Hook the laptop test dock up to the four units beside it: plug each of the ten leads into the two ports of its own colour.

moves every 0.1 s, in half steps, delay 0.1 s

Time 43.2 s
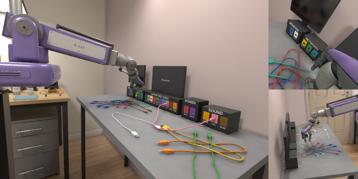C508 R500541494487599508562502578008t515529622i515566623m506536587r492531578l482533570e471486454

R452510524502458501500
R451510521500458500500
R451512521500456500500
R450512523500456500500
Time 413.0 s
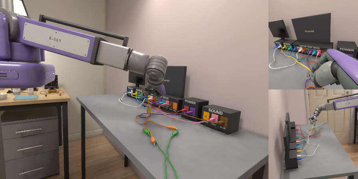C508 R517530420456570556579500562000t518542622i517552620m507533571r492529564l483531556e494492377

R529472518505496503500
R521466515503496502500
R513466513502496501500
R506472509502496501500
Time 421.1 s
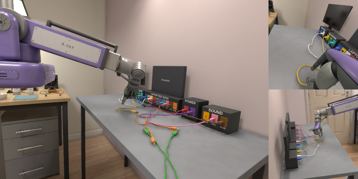C508 R487546449463593507518500598006t515530622i516566623m506536587r491531578l482533570e480494413

R561488505499538497500i500499500m500500501r501500500
R568486507499544497500m500500501r500500501
R567486506499544497500r499500500
R558488505499544497500
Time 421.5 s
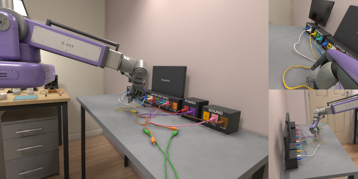C508 R498544450467593515541500591006t515530622i516566623m506536587r492531578l482532570e482492412

R549488505499544497500
R542488508499544497500
R540490508499544497500
R537492509497544498500
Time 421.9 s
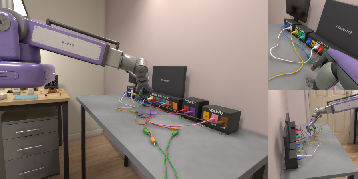C508 R509542452473594523566501575007t515529622i516566623m506536587r491531578l481532570e482490413

R533494511497544498500
R529494514498544499500
R525496516499544497500
R520498517498544499500
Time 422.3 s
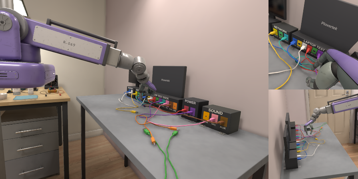C508 R516541454482594528586501551007t515529622i516566623m506536587r491531578l481532570e480489418

R515498517497544498500
R512498519497544498500
R506498520498544499500
R502498520498544499500
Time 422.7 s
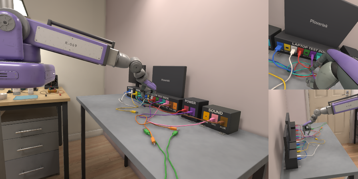C508 R520541458491595531597501523007t515529622i516566623m506536587r491531578l481532570e475488425

R500498519498544499500
R496498518497544501500
R491498518499544502500
R488498516499544502500
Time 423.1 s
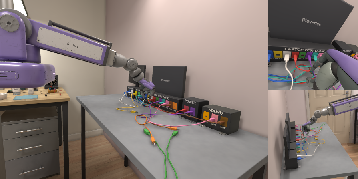C508 R521541462501595531600502493007t515529622i516566623m506536587r491531578l481532570e470488435

R486500515499544502500
R484500511497544501500
R480498509497544501500
R478498505499544502500
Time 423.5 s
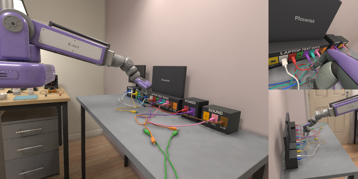C508 R519541466509596528593502463007t515529622i516566623m506536587r491531578l481532570e466488446

R478498501499544502500
R476500497499544502500
R474500493499544502500
R471500489499542502500
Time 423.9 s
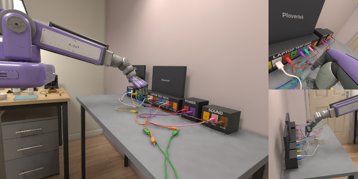C508 R514541466516596523577502436007t515529622i516566623m506536587r491531578l481532570e463488455

R472502485500542504500
R469504481500542504500
R469504478500544504500
R468506475499544502500
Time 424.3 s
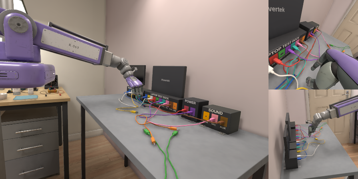C508 R509541463521596517555503416007t515529622i516566623m506536587r491531578l481532570e461488460

R468508473501544503500
R469508471500542504500
R467508470500544504500
R467510470500544504500
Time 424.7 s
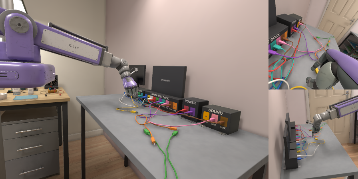C508 R502543458524596510527503404007t515529622i516566623m506536587r491531578l481532570e461489463

R469512471501542503500
R472512473501544503500
R474510474502544504500
R479510477502544504500
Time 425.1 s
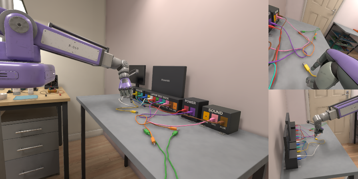C508 R496545452525597503497504400007t515529622i516566623m506536587r491531578l481532570e462490463

R482508479502542504500
R487508487501538503500
R492506490501534503500
R499506494501528503500
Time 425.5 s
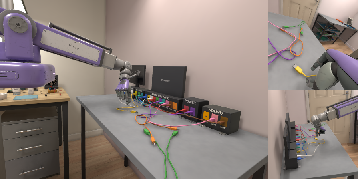C508 R492547449523597497468505405007t515529622i516566623m506536587r491531578l481532570e467492462

R499504497501520503500
hold
R499500497500504500500
hold
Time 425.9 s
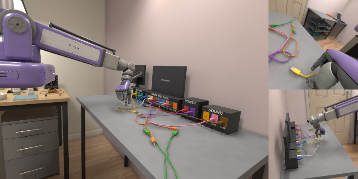C508 R491548448521598494454504411007t515529622i516566623m506536587r491531578l481532570e471493463

hold
hold
R511508493
R522518488
R529526483
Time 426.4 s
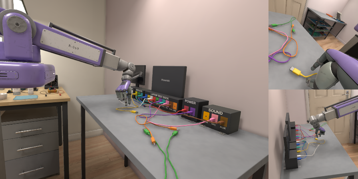C508 R492549448521597494454504411007t515529622i516566623m506536587r491531578l481532570e472493462

R531530481
R524530484
R517528487
R509522494502498501500
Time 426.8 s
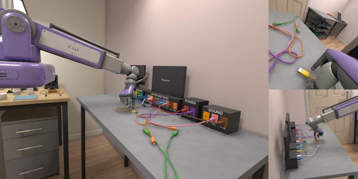C508 R498555445521598494454504411007t515529622i516566623m506536587r491531578l481532570e477498460

R503516495
R501508498
hold
Rt500502500i500498500
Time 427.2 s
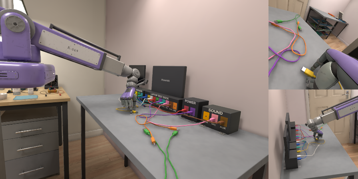C508 R499558444521598494454505411007t515529622i516566623m506536587r491531578l481532570e478501460

Rt500505500i500495499
hold
hold
Rt500505500i500501500
Rt500505500i500503501
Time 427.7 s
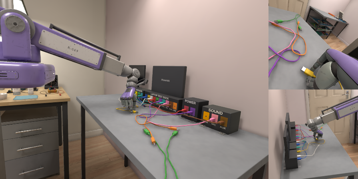C508 R499558444521598495455505411002t515531622i516561622m506536587r491531578l481532570e478501460

Rt500505500
Rt500506499
Rt500507499i500498500
Ri500496499
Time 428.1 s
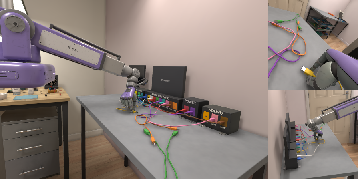C508 R499558444521598495455505411001t516534623i516564623m506536587r491531578l481532570e478501460

Rt499506499i500495499
Rt500505498l501500500
Rt501515494i502487497m500499497r500499496l501499498
Rt502525488i504477492m500498496l502499496
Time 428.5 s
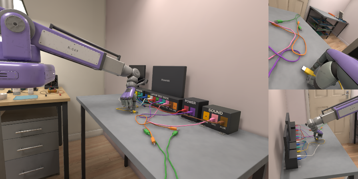C508 R499558444521598495455505411000t516535622i516562622m506536587r491531578l482532570e478501460

Rt503527487i505473490m500498496r501499496
Rt503527487i505473490m500498496r501499496l502500496
Rm500498496r500499496l502500496
Rm501499496r500499496
Rm501499496r500499496l501499496
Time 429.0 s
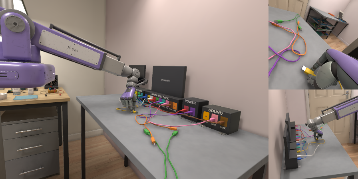C508 R499558444521598495454505411000t516537622i516560622m506533581r492530573l483531565e478501460

Rm501499496r500499496l500499496
R499494497m500499496r500499496
R499480497m500499496r500499496l500500497
R502462504498496499500t502524489i504478492m500499496r500499496
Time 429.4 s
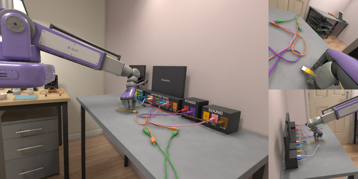C508 R499557444521598495454505411000t516537622i516560622m507532576r492529569l483530560e478501460

R503448514498490499500t501516494i502486496m500500496r500500496l501501498
R506446528500480500500t501513495i502489497
R510458541500470500500m500501498r500500497
R513472551500464500500m500501498r500500497
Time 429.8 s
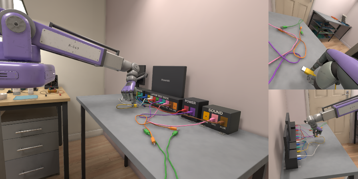C508 R500548448521598496463504407000t515537622i516561622m507532572r492528565l484531557e477494462

R514484553498462499500
R514490553500460500500
R515494554500460500500
R515496552500460500500t502514495i502486496r499501498l500500501
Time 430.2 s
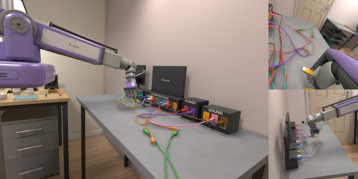C508 R503545459521598501490503401000t515537622i516561622m507533570r492528564l484531556e473490470

R515498552498462499500t502513496i501488497
R515498552498462499500t502514495i502486496
R514498553500462500500t502513496i502487497
R514498553501460498500
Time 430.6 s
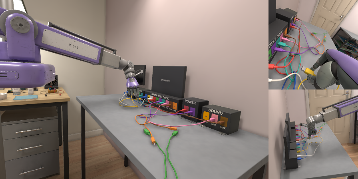C508 R507545471520598505517502401000t515537622i516561622m507533570r492529564l483531556e471491477

R514500553501460498500t502515494i502485496
R514502549501464498500t503519492i502483495
R513502543500466500500t504522490i503481494
R510500537500472500500t504520491i503484495
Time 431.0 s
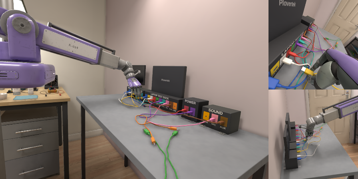C508 R510545482518598510542502409000t515536622i516560622m507533570r492529564l483531556e468491482

R506500528501478498500t503518492i502487496l501500500
R504500517501486498500t502515494i500489497
R501500506t502514494i500490497
hold
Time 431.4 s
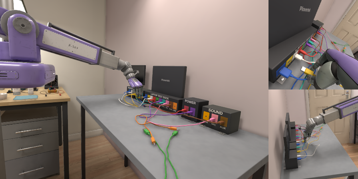C508 R511546487517598512554501416000t515536622i516560622m507533570r492529564l483531556e467492484

Rr500500499
hold
hold
R510500504502502501500
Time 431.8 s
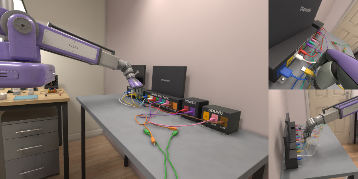C508 R511546487517598513554501416000t515536622i516560622m507533570r492529564l483531556e467492484

R519504507505506503500
R526506511507506504500
R528506512507506504500
R523504512505506503500
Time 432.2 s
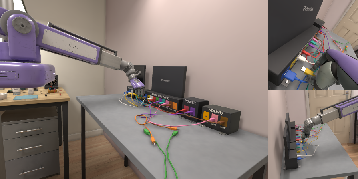C508 R515547489516598515551505414000t515536622i516560622m507533570r492529564l483531556e471492486

R516502508
R508500505502502501500
hold
R499498497
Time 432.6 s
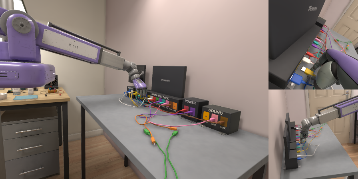C508 R518547491514598516549507413000t515536622i516560622m507533570r492529564l483531556e476492488

hold
hold
hold
hold
R505498503504500498500
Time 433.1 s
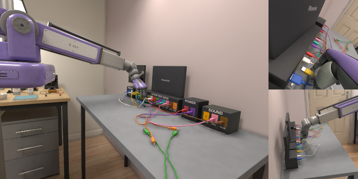C508 R518547491515598516549507413000t515536622i516560622m507533570r492529564l483531556e476492488

R508498505505502496500t503515494l500500501
R510498506
R510498504503500499500
R508498503
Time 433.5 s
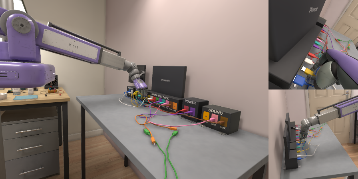C508 R520547493516597518548508413000t516536622i516560622m507533570r492529564l483531556e477492488

R504498500
R503498502
R505500503t505517493i502487496l501500501
Rt505520492i502484495
